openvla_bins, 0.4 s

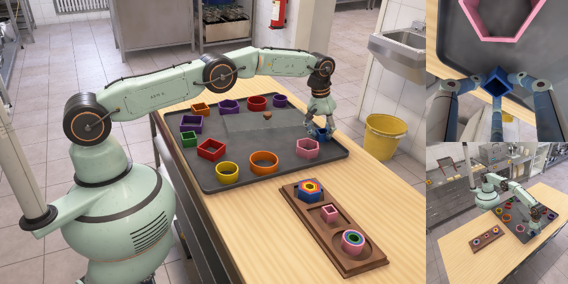R 390 -35 1239, 21 83 52, -34 -44 83, 44, tips 0 -29 146, 26 15 146, -26 15 146. Base. Camera 705, -1 -83 -56

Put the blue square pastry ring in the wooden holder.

128 114 118 128 128 128 51 128 128 128 128 128 128 128 128 128 128 128 128
